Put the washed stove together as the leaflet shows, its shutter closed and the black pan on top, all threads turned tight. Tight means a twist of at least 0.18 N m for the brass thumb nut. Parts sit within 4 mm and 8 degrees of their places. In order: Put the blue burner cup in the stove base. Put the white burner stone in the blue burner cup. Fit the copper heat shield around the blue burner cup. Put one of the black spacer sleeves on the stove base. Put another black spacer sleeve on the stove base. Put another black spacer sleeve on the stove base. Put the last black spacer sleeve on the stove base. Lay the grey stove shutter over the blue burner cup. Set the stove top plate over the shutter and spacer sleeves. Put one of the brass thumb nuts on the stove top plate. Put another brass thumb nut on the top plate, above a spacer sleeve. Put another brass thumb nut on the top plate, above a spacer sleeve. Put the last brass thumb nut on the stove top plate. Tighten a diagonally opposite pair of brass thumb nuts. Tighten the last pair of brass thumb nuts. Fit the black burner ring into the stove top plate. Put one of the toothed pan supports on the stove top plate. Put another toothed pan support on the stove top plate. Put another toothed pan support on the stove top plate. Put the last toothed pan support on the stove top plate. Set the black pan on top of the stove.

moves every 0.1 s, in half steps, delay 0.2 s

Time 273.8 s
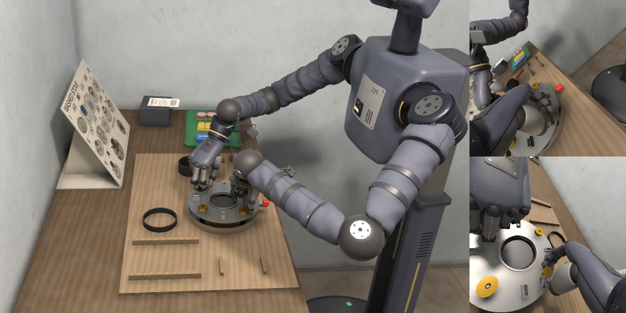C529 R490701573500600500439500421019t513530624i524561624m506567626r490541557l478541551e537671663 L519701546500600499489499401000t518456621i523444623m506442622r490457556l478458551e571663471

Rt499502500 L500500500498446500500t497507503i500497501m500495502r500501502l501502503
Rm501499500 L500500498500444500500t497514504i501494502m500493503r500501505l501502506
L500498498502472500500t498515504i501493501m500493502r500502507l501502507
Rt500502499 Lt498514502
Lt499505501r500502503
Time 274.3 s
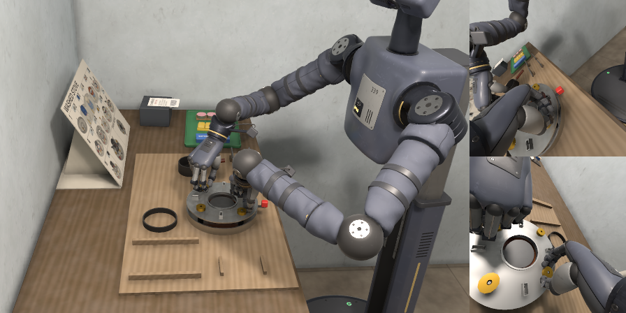C529 R490701573500600500440500420018t512531624i523561624m507568626r490542557l478540551e537670663 L519701547500600500502500400005t517460622i523440625m506440624r490458559l479460554e573664469

Rt500502499i500501500 Lt500501500r500500502l500500501
R500498500t500492500i500510501m499508500r500499502l501500502 Lt500507500i500492500m500492500r500500502
R500496500t502489500i500511501m499510499r500500504l501499503 L500498500t500508500i500491500m500491500
Rt502490500i500509500m499507499r500499503l501499506
Rt502496500i500504500m499500500r500499506l500499505 L500498500
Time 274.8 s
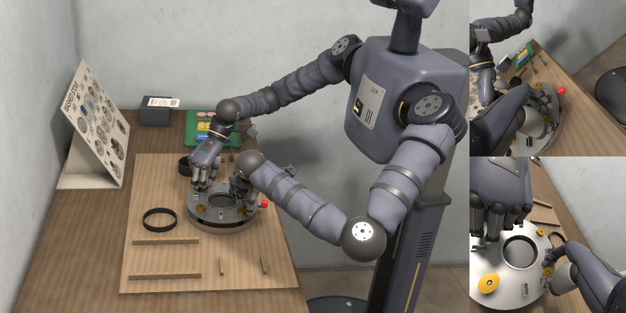C529 R490701573500600500440500420022t512529624i524563625m507569626r490541557l478540552e537670663 L519701547500600500505500400024t515473624i524434625m506434625r490460565l479461559e574664469

R500498500 L500498500
R500496500t501500501r500500504l500500502 L500496500
R500490500i500501500l500500502 L500490500
R500482500 L500480500
R500476500 L500476500
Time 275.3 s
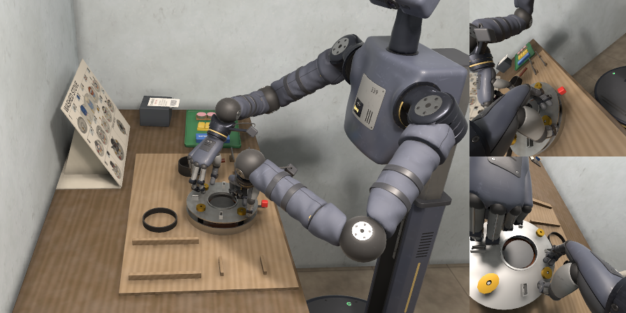C529 R490700573500600500440500420038t515520624i524573625m506574625r491540565l479539558e536670663 L519700547500600500505500400038t515479625i524427625m506427625r490460566l479461559e574664469

R502476500 L500478500
R502484500 L502484500
hold
hold
R500500500
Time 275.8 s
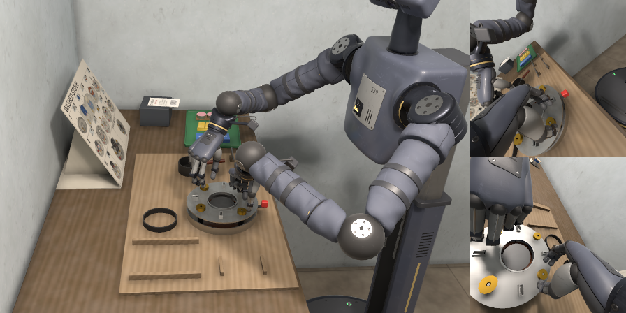C529 R490695573500600500440500420038t515520625i524573625m506574625r491540566l478539560e535669663 L519695547500600500504500400038t515479625i524427625m506427625r490460566l479461559e572662468

hold
R498500500 L496500498
R493504505 L487500495
R489510509 L479504494
R493518505 L480514496
R498522502 L488522497
R500522500 L496526498
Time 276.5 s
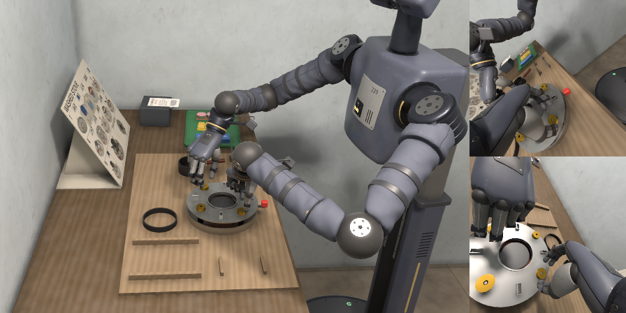C529 R489696574500600500440500420038t515520625i524573625m506574625r491540566l478539560e535668663 L517695545500600500505500400038t515479625i524427625m506427625r490460566l479461559e571661469

R502520500 L500524500
hold
L500504500
R498500500
hold
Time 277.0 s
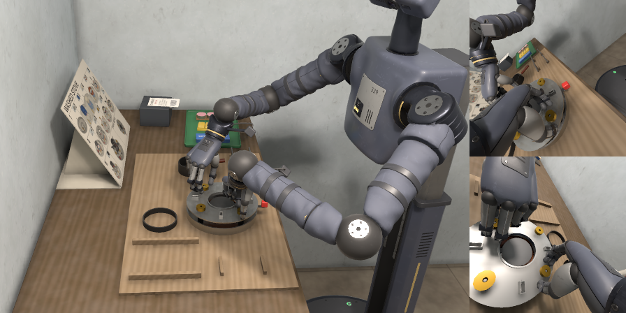C529 R488701574500600500440500420038t515520625i524573625m506574625r491540566l478539560e537670664 L515701545500600501504501400038t515479625i524427625m506427625r490460566l479461559e572663470

Rt500502500 Lt500499500i500501500m500501500
Rt500506499i500498500m500497499r499500499l501500499 L504498500
R500498500500492500500t501510498i500496500m500496499r500500497l501500497 L504498500498492500500
R502498500500464500500t500499500i500499500m500499500r500500501l501500500 L502500500498466500500
R500498500500438500500l500500501 L502500502500438500500
R500498502500428500500 L502498502500428500500
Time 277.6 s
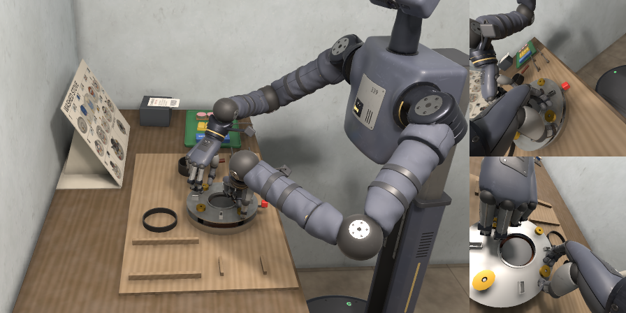C529 R488701574500600500442500419031t515526624i524571625m506571625r490540564l479539558e536670664 L515701545500600500507500400036t515479625i524428625m506427625r490460566l479461559e572663470

R500498500498434500500t500504500i500496500m500496500 L502498500502434500500t500495500i500505500m500504500
R500500500498460500500i500494500m500495500 L500500500502460500500
Rt500508499i500498500m500497500r500500499 L500500502500486500500t500495500i500505500m500504500
Rt500503500i500498500m500497500r499500500 Lt500496500i500504500m500504500
Rt500503500i500496500m500496500 Lt500499500i499500500m501500500
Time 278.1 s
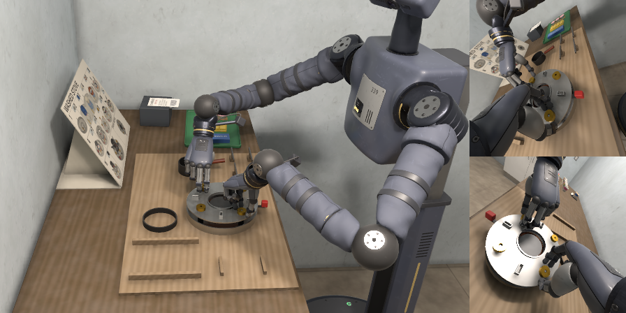C529 R488701574500600500492500400028t515526624i524568625m506569625r490540566l479539559e531664663 L516701545500600501557500418029t515475625i524431625m506431625r490460566l479461559e580667467

Rt500502500m500496500 Lt501492498i499503499m500503499r500500499l500500499
Rt500503500i500496500m501500500 Lt501485496i499507498m500506498r500500497l500500497
Rt500505499i500498500m500497499r501500499 Lt502481494i499509498m499508497l501500497
Rt501514496i499495498m500493497r501500497l500500498 Lt501486496i500505499m500506498r500500497
Rt502520493i499492497m499490496l501500497 Lt501486496m500507498r500500497l501499498
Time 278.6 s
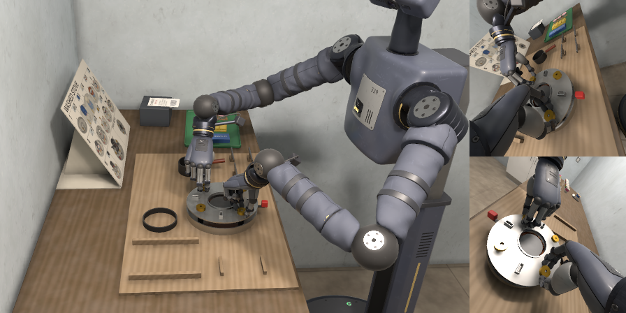C529 R488701574500600500493500400020t515529624i524564625m506565625r489540566l479539559e531664663 L516701545500600500558500419020t515470624i523437624m506434625r490460565l478461558e580667467

Rt502515495i499494498m500492497r500500497 Ll501499498
Rt502515495i499493498m500491497r500500497l501501497 Lt500488496r500500497l500500498
Rt501516495r500500497 Lt499490497i499501500m500505499l500500498
R500500500r500500497l500500498 Lt499492498m500504499r500499497l500500498
R500502500500510500500t502517495i498492498r500500497l500500498e509514495 L500502500t499493498i499500500m500503499l500499498
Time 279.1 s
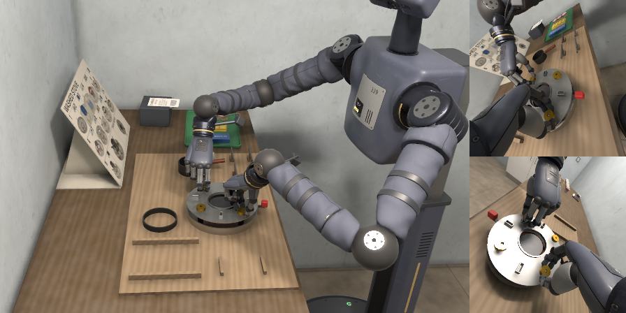C529 R488701574500600500493500400017t515532624i524563625m506564625r491540562l479539556e531664663 L516701545500600500558500419017t516469624i524439624m506435625r490460561l479460555e580667467

R502502498502550500500m500491497l500500498e537552488 Lt499494499r500499498
R502502498502590500500t502519493i498491497m500490496r499501498l500501498e550566487 Lr500499499
R500502500500606500500t505521492m500489496 Lt500486496i500504499m500507498r500499500
R498502500500604500500t509520493r500501499l500501499 L498502500500506500500t502478492i499508498m500511496
R498500500500572500500t511519494r500501499l500501499 L498502500500540500500t502478492r500499499l500499500
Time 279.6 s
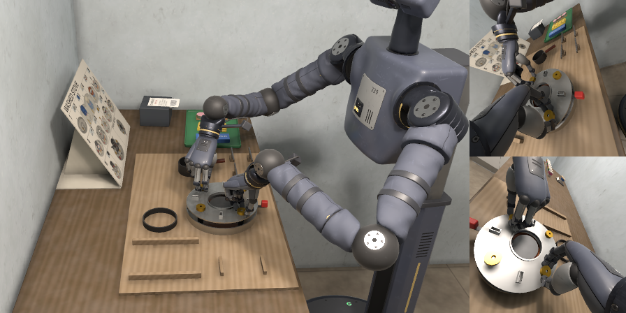C529 R489701574500600500458500409017t510532624i524562625m506565625r490540558l479540553e538673661 L516701545500600500558500419019t515470624i523438625m506434625r490459557l478459552e580667467

R500500500500532500500t512517495i499493498m499490496 L500502500500580500500t501477491i499508497m500512495l500499499
R500500500500484500500t506508498i499497499m499495498 L498502500500602500500t499478492m500513495
R500500498500442500500t501500500i500501500m500501500r500499501l500499501 L494498499500610500500t497485495i500504499
R500500500500446500500 L494496501502582500500t495490496i500501500
R500500500500476500500t499501500 L498498502502538500500t499494498m499501501
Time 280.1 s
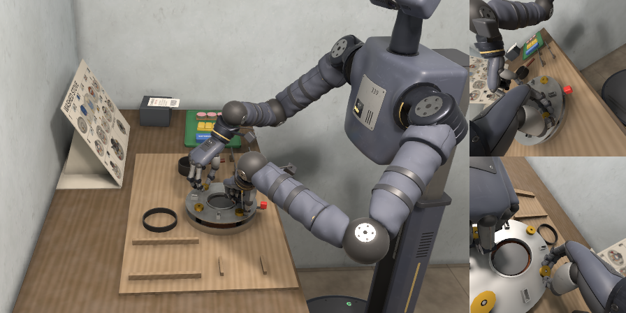C529 R488701574500600500422500437016t508532623i524562625m507565625r490541557l478541551e541678658 L516702545500600499511499401003t520461622i522446622m507438624r490457557l478458551e573663469

R502500498 L500500498500488500500t499497499i500502500m500498502r500500501l500501501
L502498498500444500500t498506502i500497501m500494503r500501504
Ri500498500 L502498498500446500500t498515504i501493502m501491503r500503506l501503505
Rt500502499m500499500 L500500500500476500500t498516504i501493502m500492503r500502507l501501505
Ri499498500 L498500502500494500500t499513503i501495501l501501504
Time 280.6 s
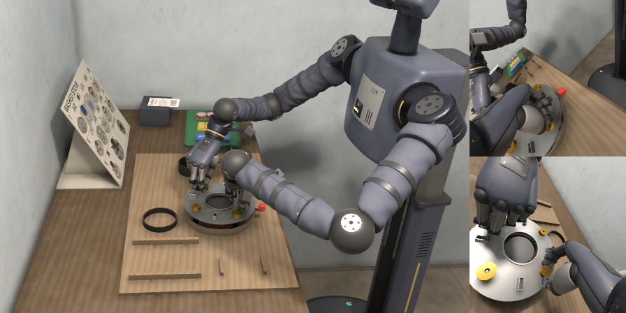C529 R488701574500600500440500420019t507531623i524564625m507566625r490540558l478540552e539675660 L515701545500600500494500400000t517455620i523443624m506444623r490458558l478459552e570662471

Ri499498499 Lt498509501r500499503
Rt501502499i499497499 L500500498t498506501m500499500r500500502l500500502
Rt501503499 Ll500500502
Lt499500500
L502500500t500497500l500500501
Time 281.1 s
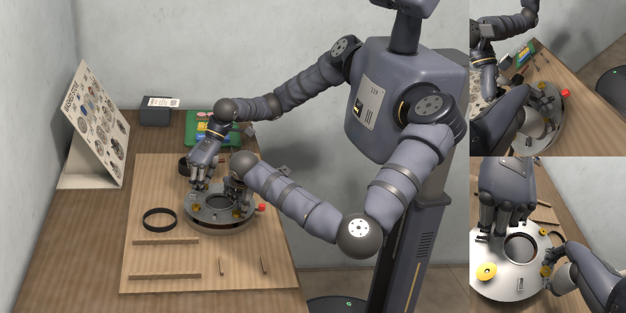C529 R488701574500600500440500420019t507531623i524563625m507565625r490540558l478540552e539675660 L515701545500600500505500400022t515473625i524436625m506436625r490460565l479461557e572662469

Lt500496499
Rt501504499
Ri500497499
hold
Rt502496500i500505499m500506499r500500501 Lt500506500i500493500m500494500
R500498500t506491501i500510500m500510499r500500502l500500502 L500498500t500509500i500491500m500491500
R500496500t508489502i499511501m500508500r500501505l501498503 L500496500
Rt505493502i500505501m499503501r500500504l501499505
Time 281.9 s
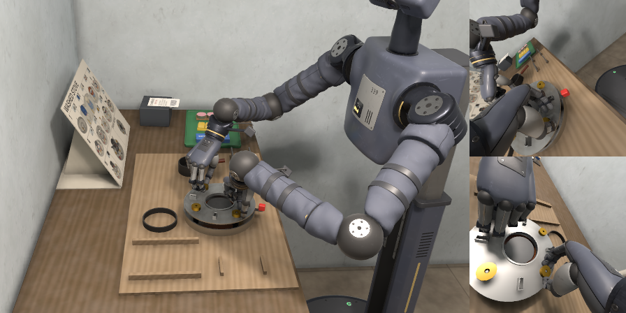C529 R488701574500600500440500420020t508530623i524564624m507567625r490540558l478540552e539675660 L516701545500600500505500400023t515472624i524434625m506434625r490460566l478461559e572662469

R500498500t502497501
R500496500r500500502l500500503 L500498500
R500492500r500500502 L500494500
R500484500r500500502l500500502 L500484500
R500478500r500500502 L500478500e492484495
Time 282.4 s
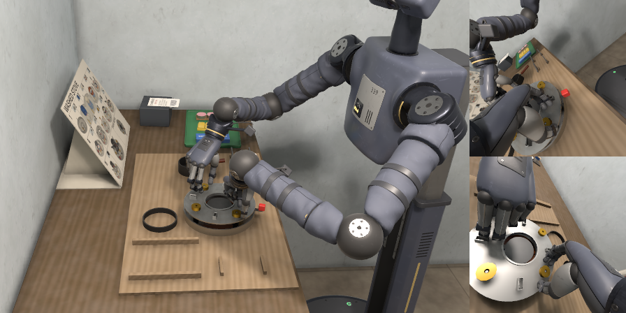C529 R488700574500600500440500420038t515520625i524573625m506574626r490540563l479539558e539675660 L516700545500600500505500400038t515480624i524427625m506427625r490460566l478461559e572662469

R500476500 L502476500
R502480500 L502480500
L500490500
hold
L500500500
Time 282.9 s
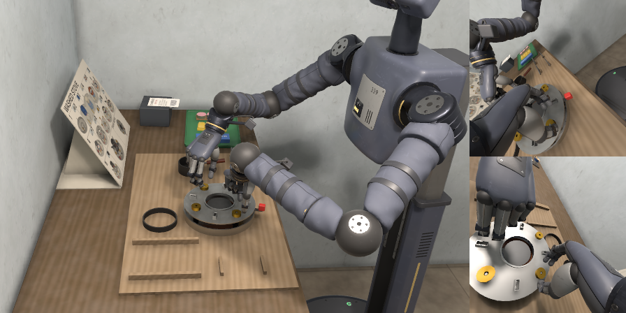C529 R488695574500600500440500420038t515520625i524573625m506574626r490540566l478539560e537673660 L516695545500600500505500400038t515480624i524427625m506427625r490460566l478461559e571659468

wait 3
L500500500
hold
L498498502
hold
L500500500
hold
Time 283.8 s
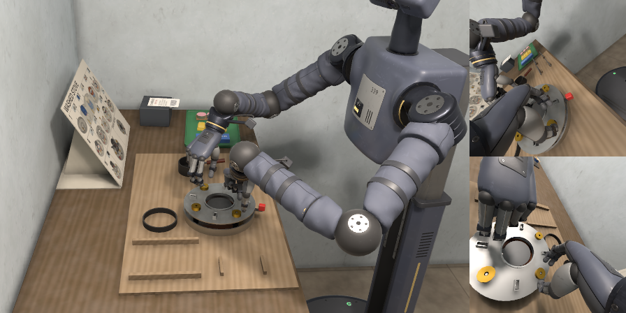C529 R488695574500600500440500420038t515520625i524573625m506574626r490540566l478539560e537673660 L515695545500600500505500400038t515480624i524427625m506427625r490460566l478461559e570659468

R500508500 L494500495
R500520502 L487502491
R500528502 L481504490
R500528502 L481506490
R500518500 L489512493
L496518498
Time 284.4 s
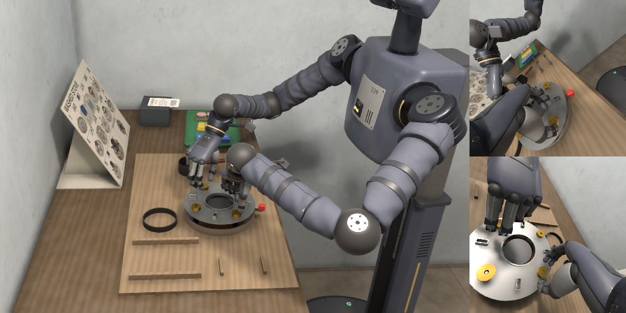C529 R488699574500600500440500420038t515520625i524573625m506574626r490540566l478539560e539674660 L513695544500600500505500400038t515480624i524427625m506427625r490460566l478461559e570659469

L500522500
L500522500
R500500500 L500516500
hold
hold
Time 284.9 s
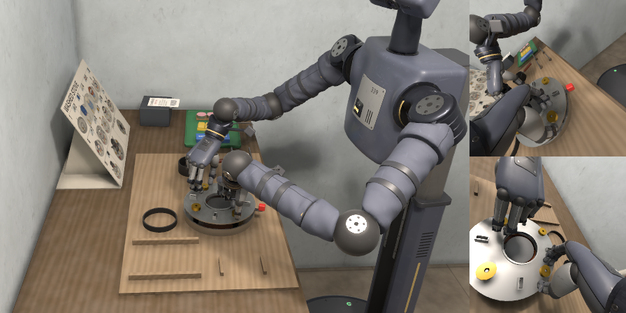C529 R488701574500600500440500420038t515520625i524573625m506574626r490540566l478539560e539675661 L511700543500600500505500400038t515480624i524427625m506427625r490460566l478461559e570661470

Rt500501500i500499500m500499500 L504498498t500499500i500501500m500501500
R500498498500494500500 L506498499500496500500t500496500i500502500m500502500r500500499
R500498498500468500500 L504498498500468500500t500500501i499500500m500501500r499500500
R500498502500440500500 L502498500500440500500t500501500i500499500
R500498502500428500500 L502500502500428500500t500501500i500499500
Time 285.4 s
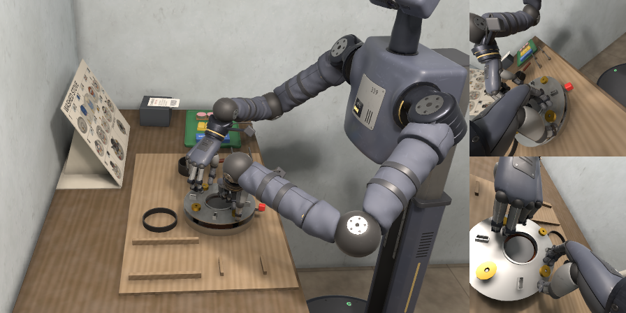C529 R488701574500600500441500419037t515521625i524572625m506573626r490540566l478539560e539675660 L512701542500600500506500400036t515478624i524428625m506428625r490460566l478461559e571661469

R500498500498432500500t500505500i500496500m500495500 L500500502500430500500t500495500i500504500m500504500
R500500500498458500500t500511500i500489500m500489500 L500500502500458500500i500505500m500505500
R500500500500484500500t501507499i500498500m500497499l500500499 L500500500500486500500t500495500i500505500m500505500r501500500
Rt500502500i500498500m500497500l501500500 Lt500495500i500505500m500504500
Rt500502499i500499499m500498499 Lt500496499i500502499m500502499
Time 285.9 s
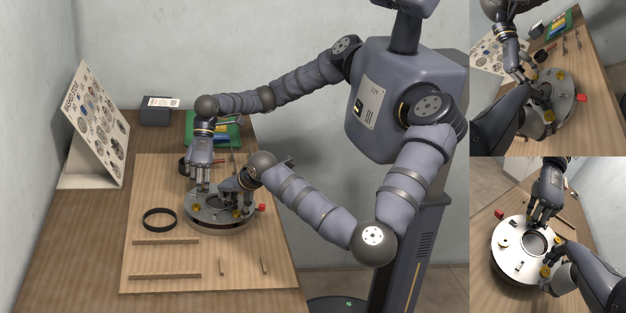C529 R488701574500600500492500400027t515526625i524568625m506568626r490540566l478539560e533669660 L512701543500600500557500418029t515475625i524431625m506431625r490460566l478461559e578664465

Rt501511497i499493499m500493498r500500498l500500499 Lt501489497i499505499m500505498r500499498l501500498
Rt502520493i498489497m500490496r500500497l500500497 Lt501489497m500505498r500500497
Rt502523492i498489497m500488495 Lt501490497i500504499l501500497
Rr500500497l501501497 Lm500505498r500500497
Rr500500497 Lt500490497m500506498r500500497l500500498
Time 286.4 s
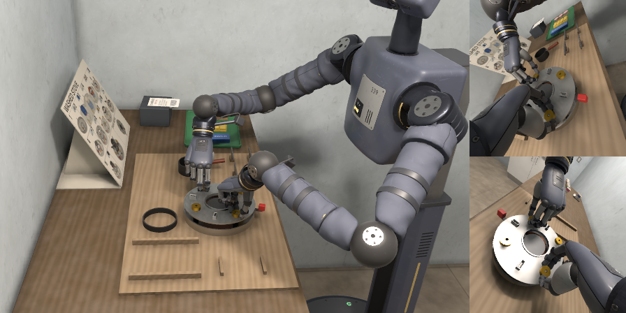C529 R488701574500600500494500400018t516531624i523563625m506564625r490540564l479539558e533669660 L512701543500600500558500418019t515470624i523437625m506435625r490460564l479461558e579664465

Ri499491497l501501498 Lr500500497l500500498
R500500500r500500497l500500498 Lr500500497l500499498
R500502500500508500500 L500500502t500491498r500500497l500499498
R500502500500544500500r499501497l500500498e521518508
R500502500500584500500 Lt500489497r499499498l500499498
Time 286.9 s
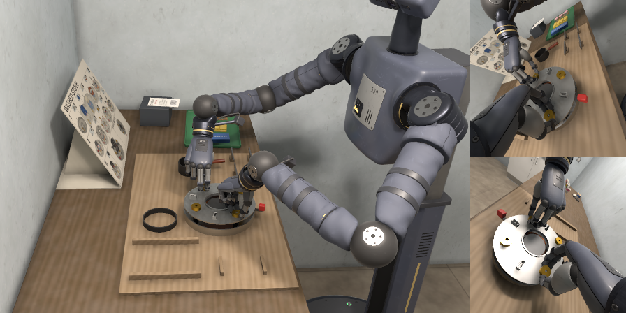C529 R488701574500600500493500400017t516531624i523562625m507564625r491540560l479540554e533669660 L512701543500600500558500418018t516470624i524437624m506435625r491460560l479460554e579664465

R500502500500602500500 Lt501483495i499505499m500508497
R498502500500606500500t507520493i499493498m498487495r500501499l500501499 Lt501481493i499507498m499510496
R498500500500578500500t511519494i498494498 L500502500500528500500t501480493i499508498m499511496r500499499l500499499e487482495
R496500502500538502500 L500502498500568500500m500512496
R496500502502500502500t509512497i499498499m500491497 L500500498500592498500m500513495r500498499
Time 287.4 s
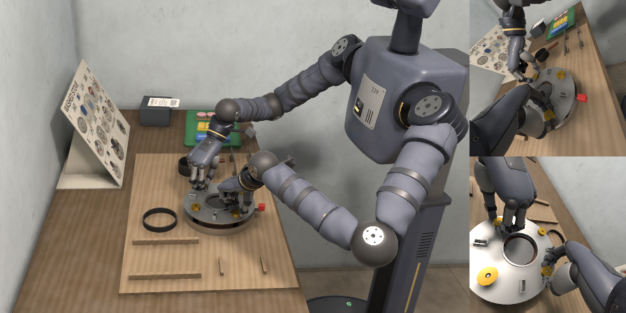C529 R489701573501600500429500430015t507533623i524559624m507566625r490541557l479541552e540676659 L512701543500600500558500418017t516468624i523438624m506435625r490459557l478459552e578664465

R496500504502458500500t502502500i500499500m501499500 L500500500500606498500t498481494i498507498
R496500504500440500500t500499500i500501500m501501500 L500500500500596500500t497481493
R498500504500464500500t499501500 L500500502500556500500t495481493
L500500500500508500500t496489496i500503499m501508497
Ri500499500m500499500 L500498500500458502500t499501500i501497501m500501500
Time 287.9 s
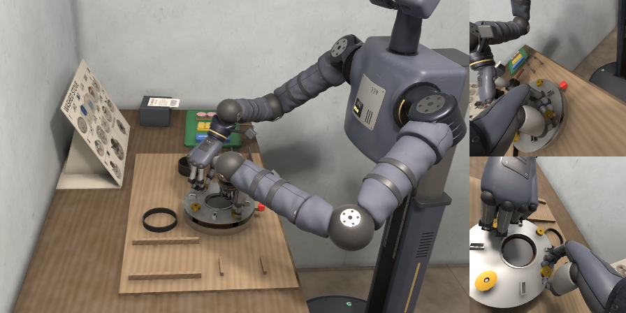C529 R488701574500600500436500423018t508530623i525560624m507566625r490542557l478541552e539675661 L512701542500600500481500402013t520466623i523440624m505436625r490457556l478458551e566658472

R500500498500498500500t500502499 L500498500500438502500t500503501i501496501m499499500
L500498500502462500500m499500500
Rt500503499m499498499
R498500500
Rm500497499 Lm500502499
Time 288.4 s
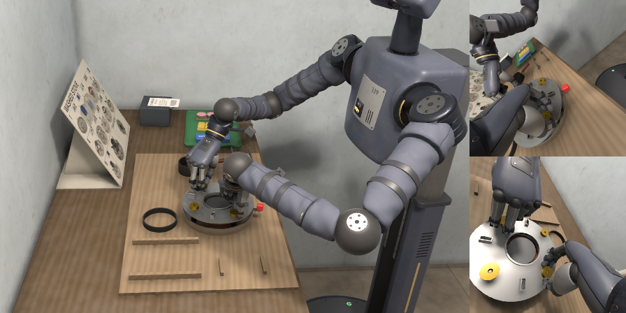C529 R488701574500600500440500420019t506530623i525560624m507568626r490542557l478541552e539674661 L512701543500600500504500400015t519467624i523440624m504434625r490457556l478458551e570659468

Rt500504499
Lm500503499
L500502498
R500500498t501505498 L500502496
Lm500504499
Rm499497499
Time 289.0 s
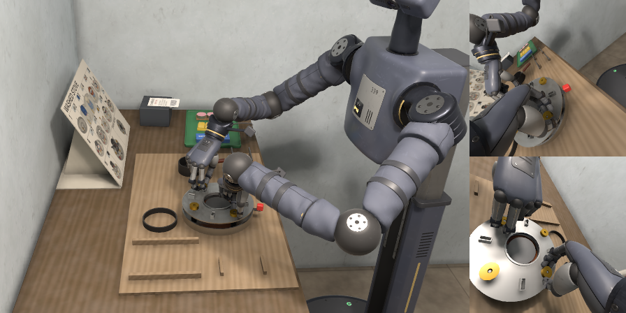C529 R488701574500600500440500420018t506530623i525560624m507567625r490542557l478541552e539674661 L512701543500600501504501400015t520467624i523439624m504434625r490457556l478458551e570659468

Rt508501501i499503501r500499505l500498504
Rt507502501i499502501m500498499r500499506l500499504 Lt500503500i500497500m500502499
R496498502t502501500i499500500m500499500r500500502l500500501 L496500500t499510500i500491501m501494499r500501502l500501501
R494498503500498500500t495501499i501498499m501501500r500502497 L492498501498498500500t497510500i500490501m501492499r500501504l501502505
R494498503500474500500t495499499i501500499m500502500r500501497l501500497 L492498501498474500500m502492500r500503505l500501503
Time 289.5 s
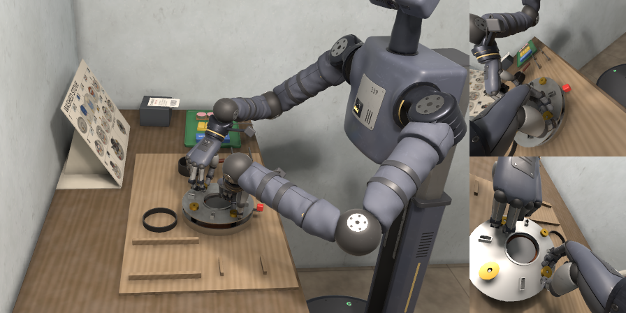C529 R488701574500600500440500420020t512529624i524562625m506567625r490541562l478540555e539674661 L512701542500600501504501400018t520469624i523437624m504434625r490457556l478458551e570659468

R496498504500444500500t497498499i501502499m500504500l500501498 L496498504500444500500t497503500m501498501r500501506l501501505
R500498502500430500500t499496499i500504500m500505500r500500499 L500498502500428502500i500498500l500501504
R500500502500428500500t508501502i499504501m500497500r500498508l501498507e475480485 L502498502500428502500t498498500i500502500r500500504l501501504
R500500500498450500500i499504501 L502500502502452500500t499496500i500504500m500505500
Rm500495500 L500500500502482500500
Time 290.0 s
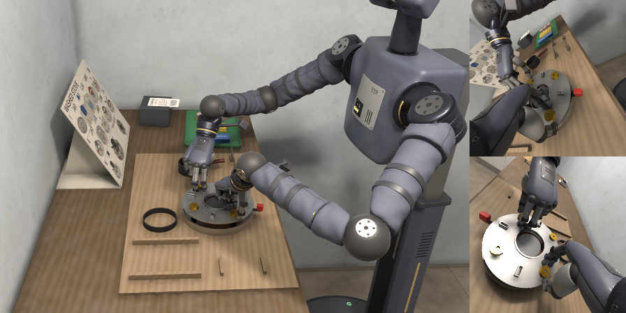C529 R487701574500600501478501402027t507526622i525565624m507571625r490542558l478541552e535670662 L510701542500600499545499411035t516478624i523428625m506428625r490460564l478461558e574660465

Rt502502500m500495500l500500502 L500500500500496500500t500497500i500504500m500505500
Rt501504499i499499500m500499499 Lt500497500i500504500m500504500
Rt502513497i499495499m499496498r500501498l500501499 Lm500503500
Rt502518495i499492498m499494497r500500497l501500497 Lt500501500i501500500m500501500
Rt502518494i499493498m500493497r500500497l501500497 Lt500494499i500502499m500503499r500500499l500500499
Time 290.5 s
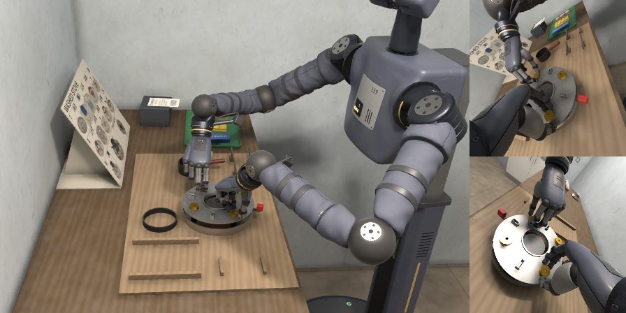C529 R487701574500600500493500400022t514529624i524567625m506565625r490540566l479539560e533668660 L511701543500600500558500419023t515473624i523435625m506434625r490460566l479461559e577661464

Rt503519493i499493498m500492497r500500497l501500497 Lt501486496i499507498m500507497r500500497l500500497
Rt503520493i499492498m500491497r500500497 Lt502481494i499509497m500510496
Rt504521492i499491497m499490496r500500497l500500498 L500500500t501484495i499506498m500509497r500500497l501500497
Rr500500497l500500498 Li499504499r500500497
Rl500500498 Lt501487496l501499498
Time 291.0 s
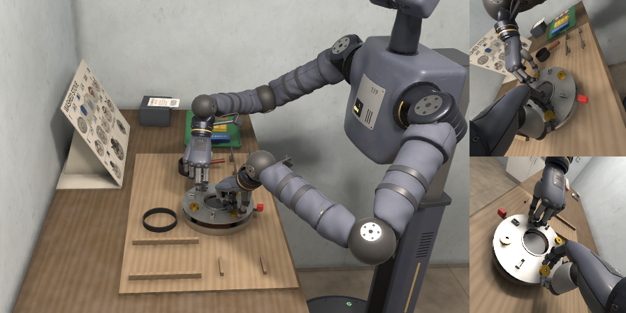C529 R487701575500600500493500400017t514532624i523564624m506564624r490540561l480539555e533668660 L511701543500600500558500419017t515469623i523440624m506436625r490460563l479461557e577661464

Ri499492498r500501497l500501498 L500500500t501492498i500501500m499506498r500500497l500499498
R502500498500502500500 L500502500t500494499i500500501m499504499l500500498
R502502498502536500500e518520502 Lt500495499i500499500m500503499r500499497l500500498
R502502498502580500500r499501499l500501499e540544500 Ll500499498
R502500498500606500500 Lt501489497i500503499m500506498l500499499
R500500498500612500500 L500502500500502500500t502481494i499507498m499510496r499498500l500499500
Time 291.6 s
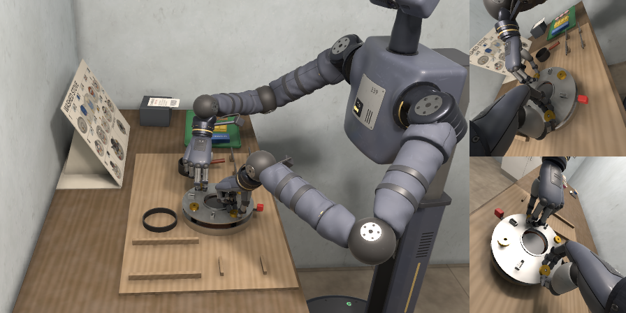C529 R487701575500600500482500402017t513532624i524564624m505564624r491541557l479540552e535670660 L511701543500600500558500418018t515471624i523439625m506436625r490460558l479460553e577661464

R498500498500584502500t507520493r500501499l500501499 L500502500500530500500t502480493i499508498m499511496r499498499l500499500e486480497
R496500500500542502500 L500502498500568498500t502479493i499508498m500513495l500499499
R498500500500502500500t507512497i499496499m500493498 L498502498500590498500t501482494i499507498m500512496
R498500500500460500500t501502500i500499500m500499500r500500501l500499501 L498502500500600500500t498482494i499508497m500511496
R498500500500440500500t500501500m500501500r500499501 L498500498500594500500t495482494i499508497
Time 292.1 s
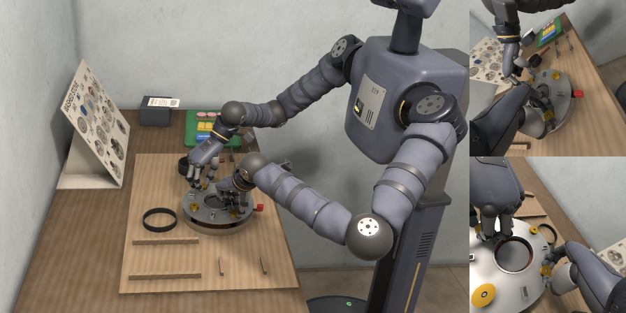C529 R487701574500600500418500442015t509533623i524563624m505564624r490542556l478542551e543680656 L511701542500600500536500407015t518468623i523440624m506437625r490457557l478458552e573658465

R500500502500462500500m500501500 L498500500500558500500t492483494i499506498
R500500500500488500500 L498500500500512500500t495490497i500502500m500506498
L500500500500464500500t501499500i500497501m500501500
L500500502500438502500t502502500i500496501m500499500
Rm500498500 L500500500500458502500
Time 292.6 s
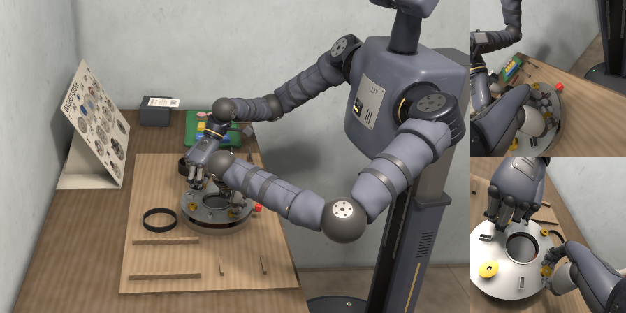C529 R487701574500600500440500420019t509531624i524563625m505566625r490541557l478541552e540676660 L511701542501600500476500403009t520465623i523445623m506438625r490457556l478458551e564655473

R500500500t500504498i500498499
Rm500497499 L498500500t501500500
Rt500505499 Lm499502499
Rt506501501i499502501m501499500r500499509l501498508 Lt500506500i501493500m499496499
R498500500t507505500i499500501m501497500r500499507l501498506 L494498497t496509501i501489501m500491500r500502504l500500503
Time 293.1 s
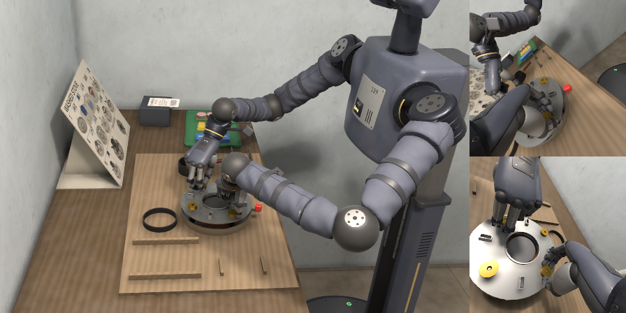C529 R487701574500600500440500420018t509531623i525562624m505566625r490541557l478541552e540676660 L510701543500600500505500400014t522467623i523441624m506436625r490457556l478458551e569657468

R496500502t506510498i499497500m501495499r500501502l501500502 L490498497500490500500t495509501i501490501m501491500r500501504l501502505
Rt502509498m500496498r500500497l501501497 L494498499500462500500t495506501i500494501m501496501r500503504l500501503
R498500500t500506499i499499499m500498499r500500497 L498500500500436500500t496503500r500501505l501502504
Rt500503499i499500500m500500499r500500497l500500498 L502500500500428500500t497502500i500498500l501501504
Rt501502499m500501500l500501498 L502500502500436500500t498495500i500505500m500505500r500499504l501501504
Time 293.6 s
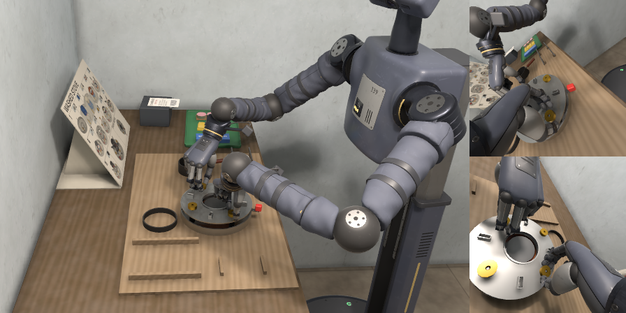C529 R487701574500600500440500420018t513531624i524563625m506564625r490541562l479540556e540675660 L509701542500600500518500402033t518477624i524430625m506427625r490459561l478460555e570657467

Rr500501499l500501499 L500500502502464500500t499490500i500510500m500511499
Rr500501501l500500501 L498500502500488500500t500496500i500502500m500502499r500500501
Rt500504499m500498499l500500501 L500500500500498500500t500501500i500501500m500501500
Rt500503500m500498500 Lt500498500i500502500m500502500
Lt501488497i499508498m500507498r500500498l500500498
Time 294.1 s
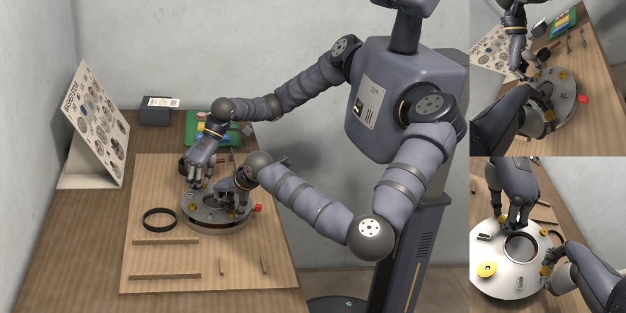C529 R487701574500600500440500420020t513530624i524565625m506566625r490541560l479540554e540675660 L509701543500600500558500419022t515471624i524435625m506434625r490460566l479461560e575659464

Rt500504499m500499500 Lt502479494i498511497m500511496r500500497l500500497
Rr500500499 Lt502478492i498510497m500512495r500500497
Ri500498499 Lr500500497l501499497
Li499509497m499512495r500500497
Lr500500497l501499498
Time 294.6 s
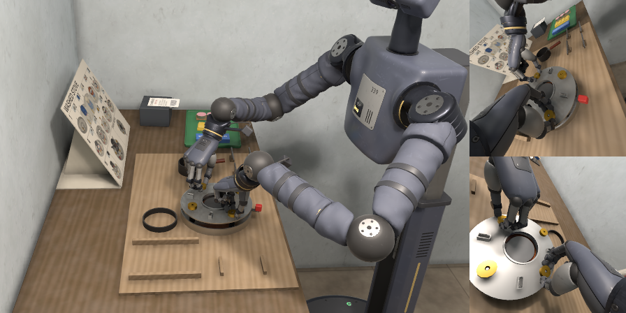C529 R487701574500600500440500420020t513530624i524565625m506565625r490542560l478541555e540675660 L509701542500600500558500418016t515468624i523439624m506435625r490460563l479461557e576659464

Rt500505499m500498499 L498502500r500499497l500500498
Rt500507499i500497500l500500499 L498502500500512500500e490484497
Rr499500499 L500502500500546500500m500512496r500499497l500500498
Rt500506499l500500499 L498502498500576500500
Rt500504499i500498499m500498500 L498502498500594498500
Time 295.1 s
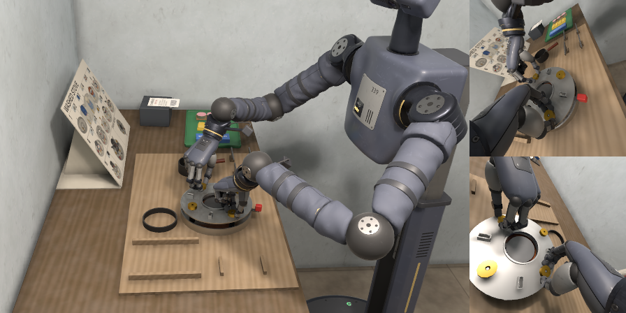C529 R487701574500600500440500420019t512530624i524564625m506564625r490542560l478541554e540675660 L509701542500600500550500414015t516468623i523440624m505436625r490459559l479460553e575658463

Rt501504499i500499499m500499500 L500502498500604500500t497481493m500509496r500499499l500499499
Rt501503499r500500501l501500501 L498500500500582500500t494482493
Rt501502500i499500500r500500502 L498500500500542500500t494485495i499507498
Rr500500503l501499502 L498498500500490502500t497493498i500501500m500504499
Rt501503499i500499500 L500500502500444502500t502501500i501496501m499500500r500501500l500501500
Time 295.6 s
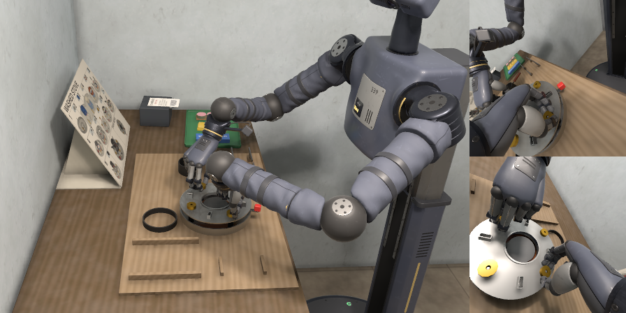C529 R486701575500600500440500420020t512530624i524564625m506564625r490541559l478541554e540675660 L509701542501600500475500403010t521465623i523444623m505437624r490458556l478459551e563654472

Ri500499500 L500500502500444500500
Rt502503500l500500501 L500500500500472500500m500501500e514496483
hold
Rt501504500
Rt501503499 Lt499500500i500499500m500500499
